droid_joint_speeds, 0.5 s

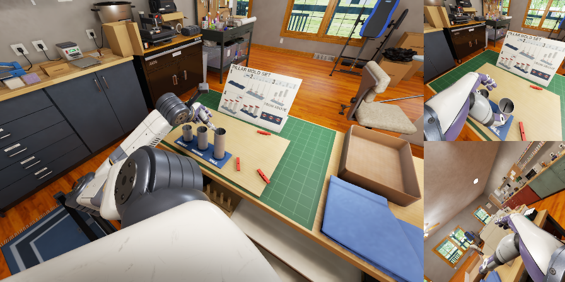R joints -9 23 43 120 -87 47 -145, 471 -401 317, 60 80 3, 78 -60 18, 96, tips 15 -12 123, 21 106 124, 4 106 125, -13 107 122, -28 104 102. L joints -44 31 70 140 44 -78 81, 298 551 230, 62 -12 -78, -17 -98 1, 68, tips 16 -5 124, 24 -88 125, 7 -88 125, -10 -40 66, -21 -39 60. Torso joints 771. Base. Head 65 44. Camera 84 75 626, 30 66 -69, 91 -42 0

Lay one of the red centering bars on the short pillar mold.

[0.00, 0.00, 0.00, 0.00, 0.00, 0.00, 0.00, 0.00, 0.000, 0.000, 0.000, 0.000, 0.000, 0.000, 0.000, 0.000, 0.000, 0.000, 0.000, 0.000, 0.000, 0.000, 0.000, 0.00, 0.00, 0.00, 0.00, 0.00, 0.00, 0.00, 0.26, 0.000, 0.035, -0.003, -0.016, -0.035, -0.002, 0.001, 0.088, -0.092, 0.000, 0.000, 0.000, 0.000, 0.000, 0.000, 0.000, 0.000, 0.000, 0.000, 0.00, 0.00]
